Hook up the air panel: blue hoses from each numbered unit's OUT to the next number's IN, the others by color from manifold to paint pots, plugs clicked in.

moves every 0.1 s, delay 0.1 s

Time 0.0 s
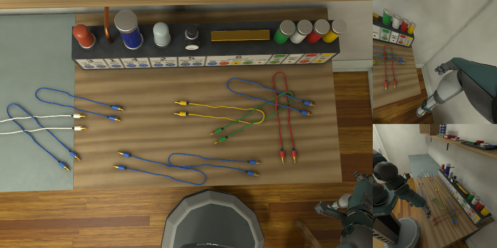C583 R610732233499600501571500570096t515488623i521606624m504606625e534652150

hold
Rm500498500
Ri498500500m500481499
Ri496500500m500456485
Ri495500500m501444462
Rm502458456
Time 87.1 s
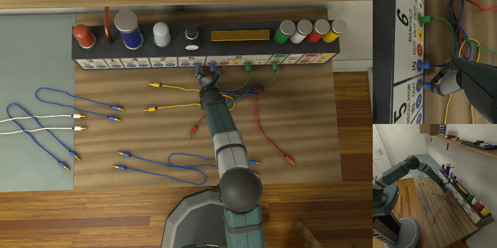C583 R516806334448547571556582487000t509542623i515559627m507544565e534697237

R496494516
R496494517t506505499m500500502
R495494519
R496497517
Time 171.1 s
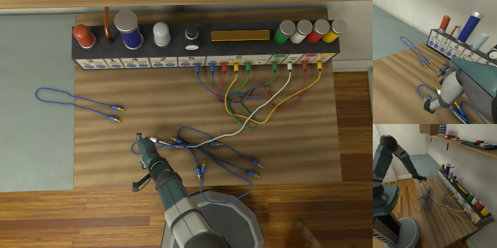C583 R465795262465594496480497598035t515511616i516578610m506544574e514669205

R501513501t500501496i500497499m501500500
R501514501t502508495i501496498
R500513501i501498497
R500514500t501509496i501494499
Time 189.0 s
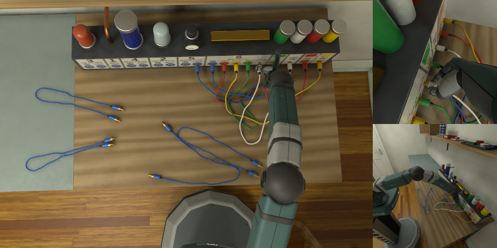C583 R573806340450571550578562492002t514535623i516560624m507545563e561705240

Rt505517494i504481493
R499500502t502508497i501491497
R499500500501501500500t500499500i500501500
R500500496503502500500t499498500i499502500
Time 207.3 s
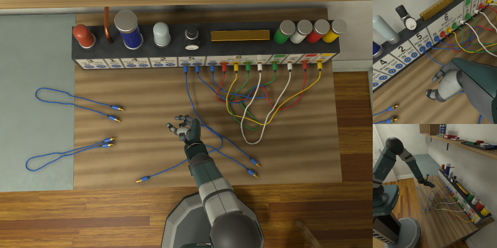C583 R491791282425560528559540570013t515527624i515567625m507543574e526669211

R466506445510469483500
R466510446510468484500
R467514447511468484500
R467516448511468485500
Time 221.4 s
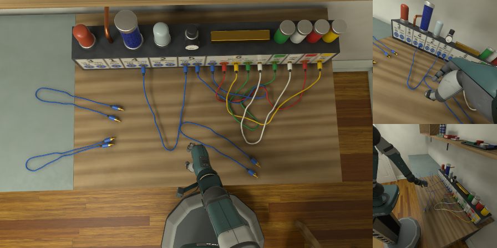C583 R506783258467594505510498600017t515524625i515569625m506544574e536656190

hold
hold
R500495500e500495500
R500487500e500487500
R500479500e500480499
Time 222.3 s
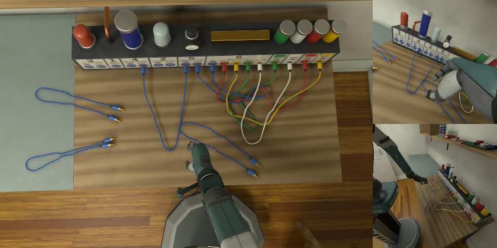C583 R506770258467594505510498600017t515524625i515569625m506544574e537644188

R500481500e499479503
R500487500e497483508
hold
hold
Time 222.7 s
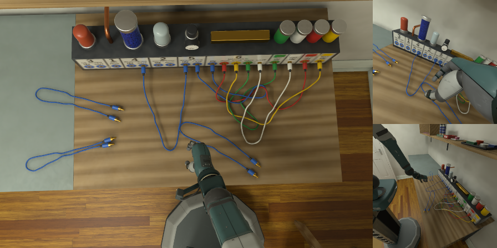C583 R506765258467594505510498600017t515524625i515569625m506544574e536637191

hold
hold
hold
B500500499
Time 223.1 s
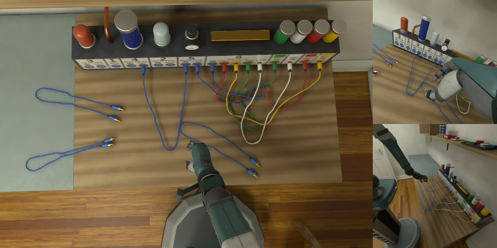C583 R506765258467594505510498600017t515524625i515569625m506544574e536637190

B500500494
B500500487
B499500478
B499500470
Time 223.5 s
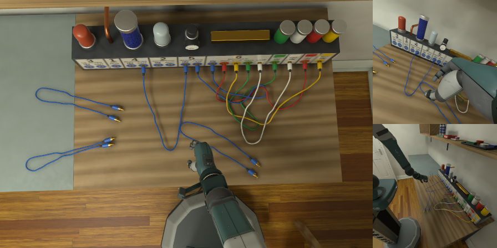C583 R510765259467594506513498599017t515524625i515569625m506544574e538637190

R501499500 B499500462
B499500455
B499500448
B499500442
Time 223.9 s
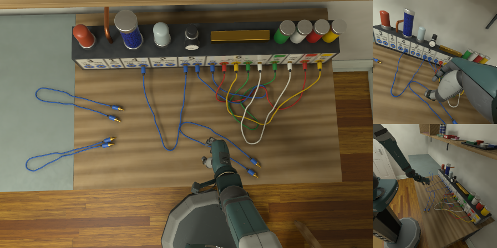C583 R524764262468594510525498597017t515524625i515569625m506544574e543637190

R501500500 B498500436
B498500431
B498500426
B498500422
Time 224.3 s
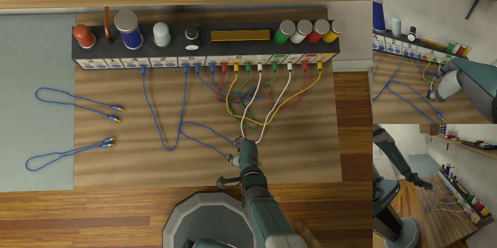C583 R547764262471594516544498590017t515524625i515569625m506544574e551637189

B498500419
B498500415
B498500413
R501500500 B497500413
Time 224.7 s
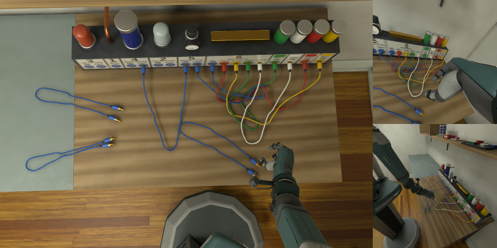C583 R575764257475594523564498577017t515524625i515569625m506544574e561637184

B498500413
B498500413
B498500413
B497500417
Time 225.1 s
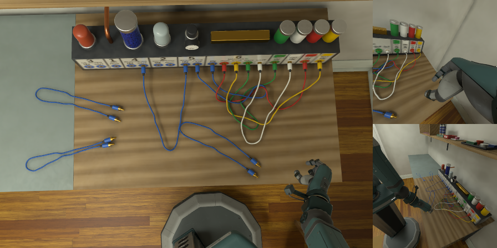C583 R601765245482594528581498558017t515524625i515569625m506544574e569637178

B498500419
B498500423
B498500426
B498500431
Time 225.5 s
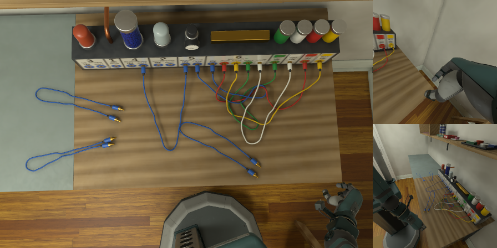C583 R621765228489594532592498538017t515524625i515569625m506544574e575637170

B498500437
B499500444
R500500500 B499500450
B499500457
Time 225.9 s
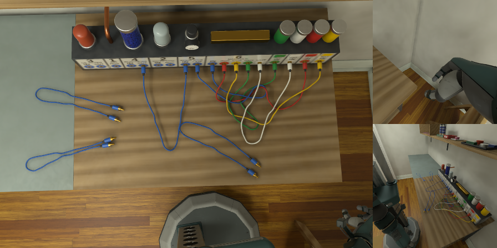C583 R634764213494594533597498522017t515524625i515569625m506544574e579637164

R500500500 B499500464
B499500472
B499500480
R500500500 B499500488
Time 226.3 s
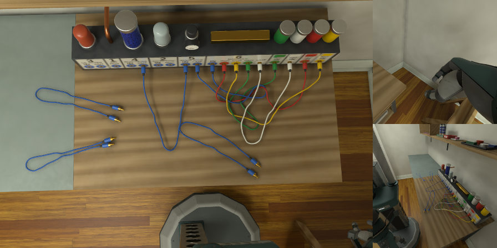C583 R639765205497594533599498514017t515524625i515569625m506544574e580637160

R499500501
B495500499
B487500501
B477500500
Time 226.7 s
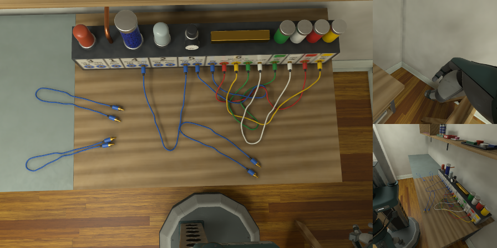C583 R637765204497594534599498513017t515524625i515569625m506544574e578637160

B469500500
B460500499
B453500499
B447500499
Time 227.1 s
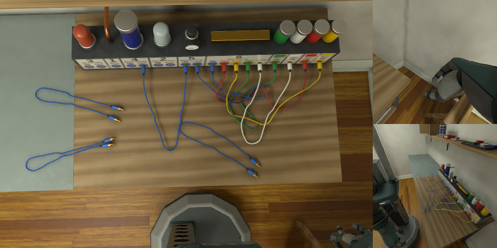C583 R622765204497594534599498513017t515524625i515569625m506544574e562637159

B441500500
B436500500
B431500500
B428500499
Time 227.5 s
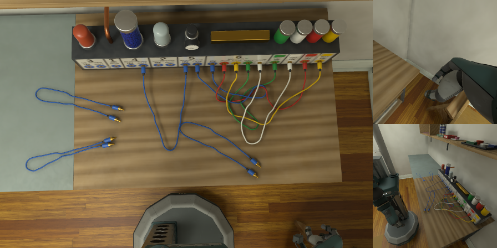C583 R595765203497594534599498513017t515524625i515569625m506544574e536637159

B427500499
B427500499
B426500500
B427500500
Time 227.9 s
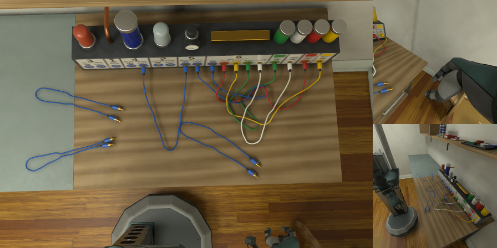C583 R565765202497594534599498513017t515524625i515569625m506544574e505637157

B430500500
B434500499
B438500499
B443500500
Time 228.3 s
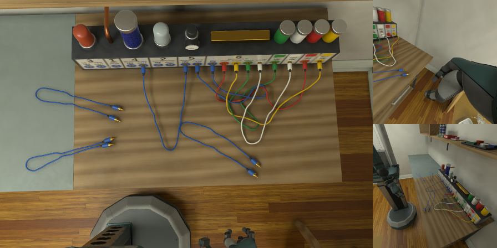C583 R537765201498594534599498513017t515524625i515569625m506544574e477637157

B450500500
B457500500
B464500500
B472500500
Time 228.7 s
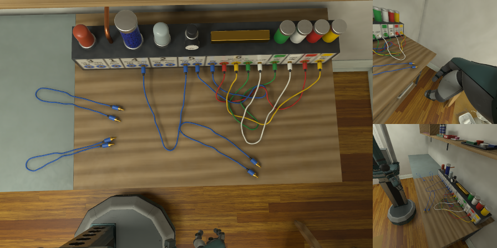C583 R518764200498594534599498513017t515524625i515569625m506544574e459637156

B481500500
B490500500
B497500501
B500500506
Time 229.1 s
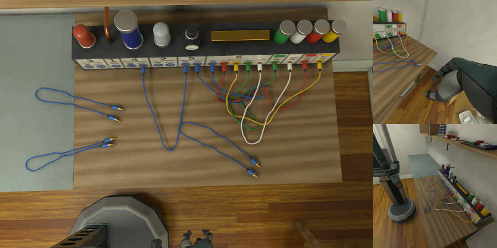C583 R513765200498594534599498513017t515524625i515569625m506544574e453637156

B501500514
B501500522
B502500528
R500500500 B502500535
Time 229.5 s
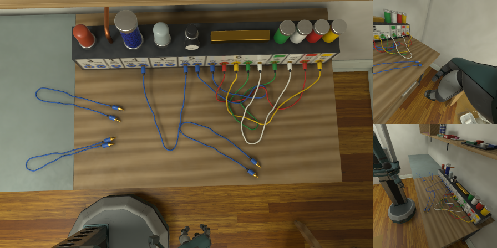C583 R510765205496594533598498518017t515524625i515569625m506544574e453637158

B503500541
B503500548
B503500554
R500500501 B503500559
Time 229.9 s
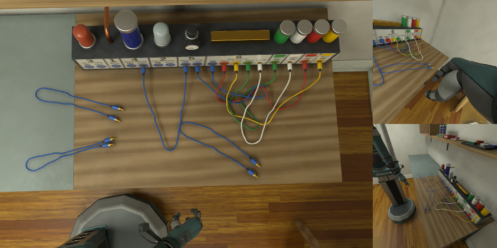C583 R501765218491594533595498531017t515524625i515569625m506544574e451637163

B504500563
B505500569
B505500574
B504500577
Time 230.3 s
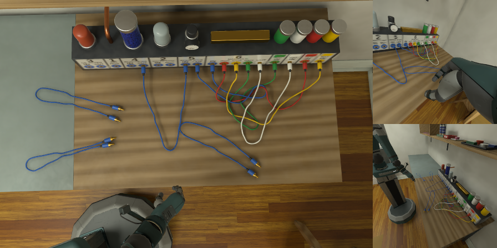C583 R486765234485594530587498549017t515524625i515569625m506544574e448637171

B504500580
B505500583
B506500586
R500500500 B506500588
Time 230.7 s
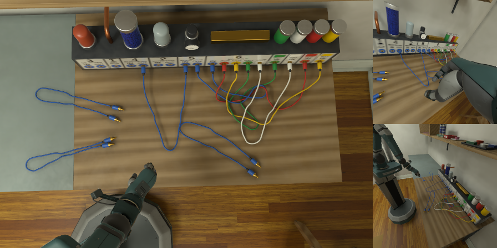C583 R464765249478594526573498568017t515524625i515569625m506544574e441637179

B505500589
B505501589
B505501589
B506501588
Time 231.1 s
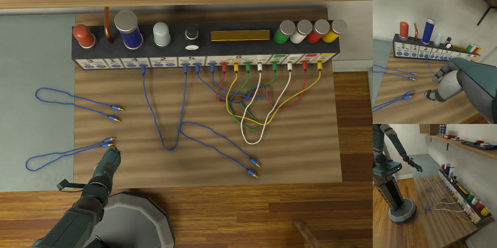C583 R436765259472594519553498585017t515524625i515569625m506544574e433637185

B506500587
B505500585
B505500583
B505500580
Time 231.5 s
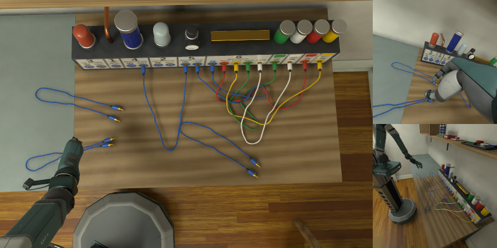C583 R408765261468594512531498595017t515524625i515569625m506544574e423637189

B505500576
B504500572
B504500567
B504500562
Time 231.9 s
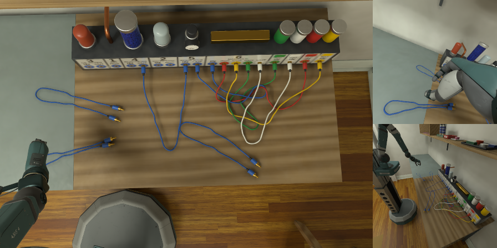C583 R385765258467594505510498599017t515524625i515569625m506544574e414637190

B504500557
B503500551
B503500545
B502500538
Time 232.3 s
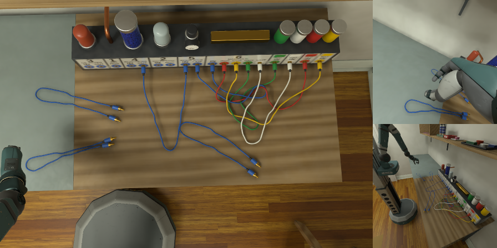C583 R368765253466594500495498600017t515524625i515569625m506544574e408637190

R501500500 B502500532
B501500525
B501500517
B501500510
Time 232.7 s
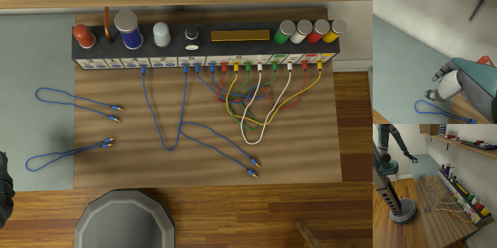C583 R361765249466594498487498599017t515524625i515569625m506544574e405637189

hold
R501500501
hold
hold
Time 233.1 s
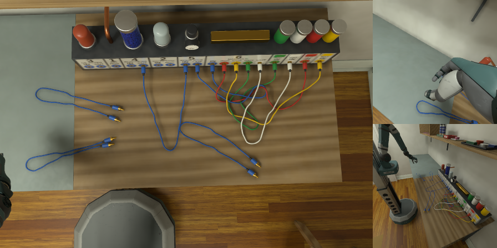C583 R360765249466594497487498599017t515524625i515569625m506544574e405637190

hold
R511499508500503500500t500503499
R524499516500507499500t500507498i500496499m500500499
R538503526501510498500t500502500i500498500m500500501
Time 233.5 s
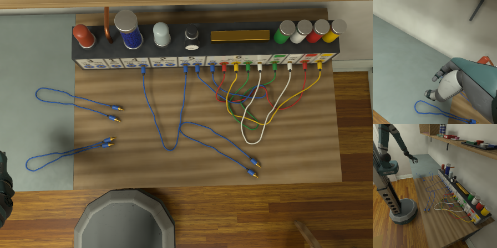C583 R365764252467594499492498600014t515527624i515568625m506544574e406637190

R547508533501511496500t500504499i500496499m500500499
R551515537501510494500t501508498i501492498m500500497
R552520537501508493500t500498500i500502500m500500501
R554524537502507492500t500501500i500499500m500500501
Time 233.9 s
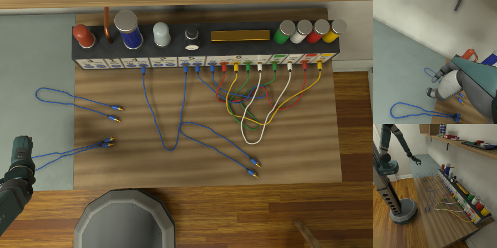C583 R384770266473596504505497600006t516532623i516563624m506544572e410641200

R555525537501506492500t499494502i499504502m500500502
R554525537501505492500
R554524537500505492500
R554524537500504492500
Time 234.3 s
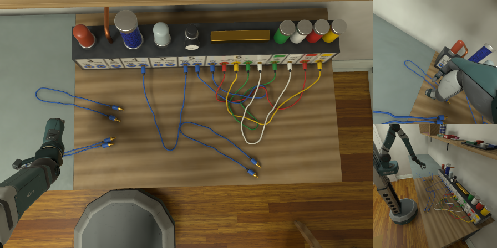C583 R405780281484599506512495599013t515527625i515567626m506543574e416649215

R554525537500504493500
R554525537500503493500
R554525536499502493500
R550527534499501493500
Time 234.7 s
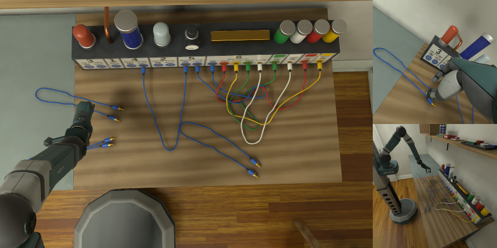C583 R426790296494600506516496599014t515527625i515567626m506544574e425660227

R544529530499501494500
R528529519500500496500
R514526508500499497500
R505516501
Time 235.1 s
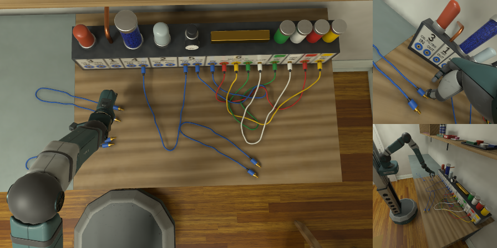C583 R438802305500600504516496599014t515527625i515567626m506544574e431671235

R502506500
hold
hold
R499508500
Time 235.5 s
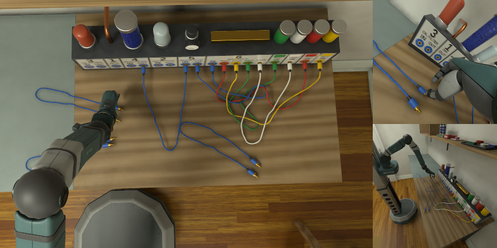C583 R439803305501600504516495599014t515527625i515567626m506544574e432673236

R499516500
R499522500
R499521500
R499519499
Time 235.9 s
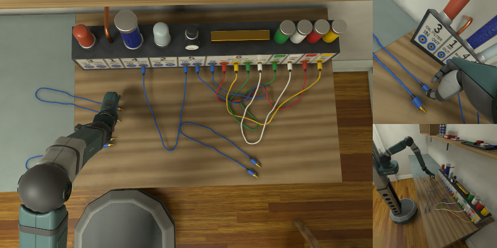C583 R439811305501600504516496599014t515527625i515567626m506544574e432679239

R500515500t500502500i500498500
R500509501t501507498i501493498m500500499
Rt500502500i500498500m500500501
R500502500t501508498i501493498m500500499
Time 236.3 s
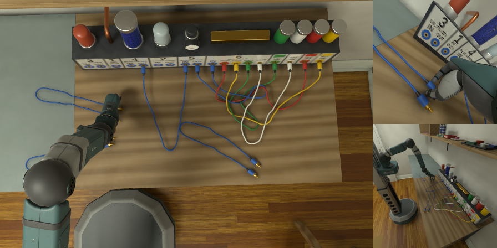C583 R438815305500600504516496599009t515529624i516563625m506543574e432682241

Rt501513497i501489497m500500497
Rt502518494i502484494
R500501500500499499500t501514496i502488496m500500497
R499501500500492493500m500500497
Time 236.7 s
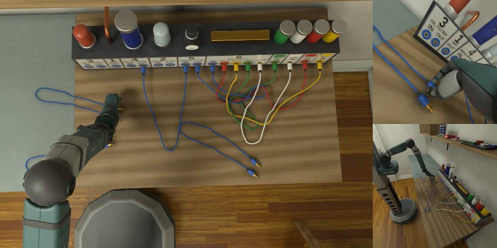C583 R438815305501600504515496599002t515534623i516559624m506544571e432682241

R498501500500483487500t501511497i502490497m500500497
R497501500501477482500t501509497i501492497m500500497
R497502499502474478500t500506498i500494498m500500497
R497503497505473477500t499503499i500496499m500500497
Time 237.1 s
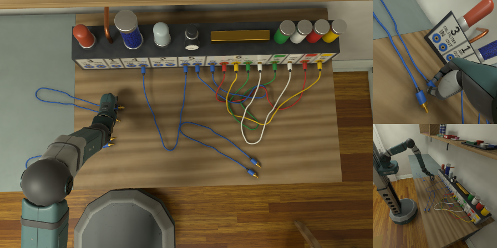C583 R438815305522597509485494599002t516534623i516560624m507544567e430682241

R496503497507474476500t499501500i500497499m500500497
R496504496510476475500m500501498
R497504496512478475500
R498504496513481476500
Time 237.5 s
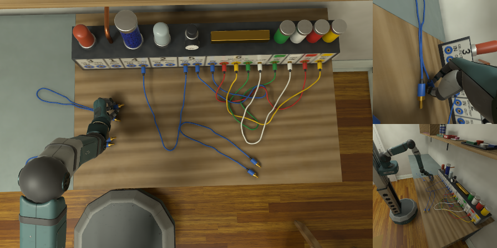C583 R438815305547582533450493587004t515534623i516561624m507545564e428686243

R498504497512486480500t500503500i501494499m500500501
R499503497508492488500t501509498i502489497
R499501498503497495500t502514495i503484494
R500501499t502514495m500500499
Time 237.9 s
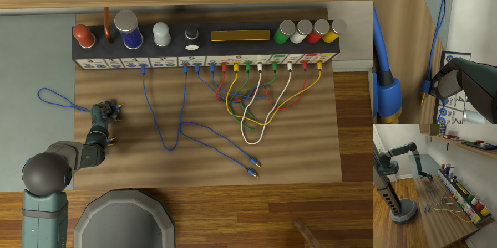C583 R438815304556567549438494578003t515534624i516560625m507544565e427691245

Rt502515495i503484494
Rm500501498
R499501500
R499499500500499499500t502517494i502482493
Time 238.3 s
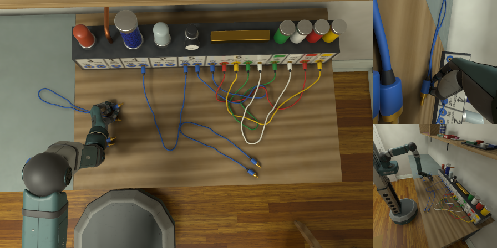C583 R438815304556567549438495578003t515535623i517560624m507545563e427691245

R500489500499498498500t502518494i502481493
R500478501497497495500t502515495i502484494
R501473505493492488500t502509497i502490497
R501476510490486481500t501507498i501493498
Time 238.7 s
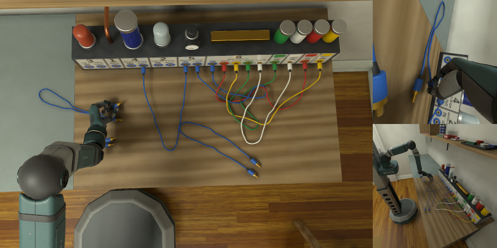C583 R438808305559564549433504574003t515534624i516559625m507545563e427684242

R501484513488482477500
R501491513487480476500
R501494513486479477500t501509498i501491497
R501494513487479478500t502511497i502489496
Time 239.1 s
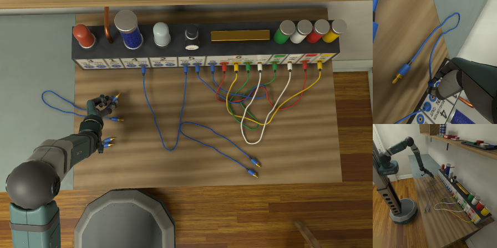C583 R438803311564553556423540550004t515534624i516560625m507545563e425678239

R501494513487478479500t501513496i502487495
R502494514487477479500t502515495i503485495
R503495515487476480500t502518494i503483494
R503498516488477482500t502520493i503481493
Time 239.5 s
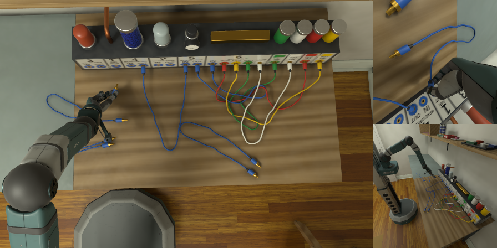C583 R439800317558546567429569515003t515534624i516559625m507545563e425676239

R502506522491482487500i503481492
R501514527494487491500t502520493i503480492
R500517525496493495500t502518494i503482493
R499514519498497498500t503520493i504480492
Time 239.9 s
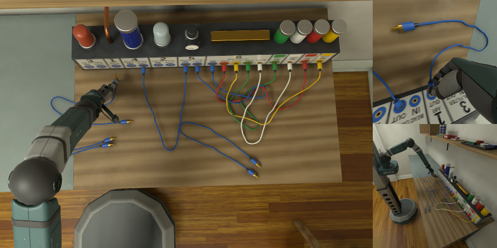C583 R439805327550545574439579494003t515534624i516559625m507545563e425684242

R499508510t502517494i503483494
Rt501511497i501489497
Rt501508497i500492497
Ri501491497
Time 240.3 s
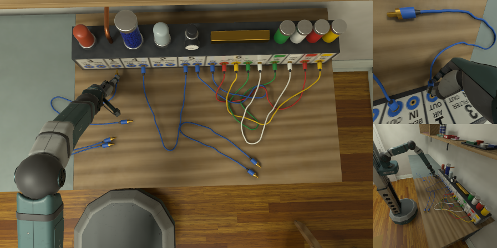C583 R439807330550545574439579493003t515534624i516560625m507545563e425687244

R500500501
R499501504500500500500
R497501508
R497500509498499500500
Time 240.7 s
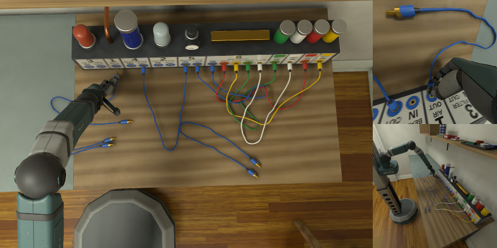C583 R438807331550545574439579493004t515534624i516559625m507545563e425688244

R499499507497498499500
R501497506495497498500
R502497505493496498500
R502497505494497498500
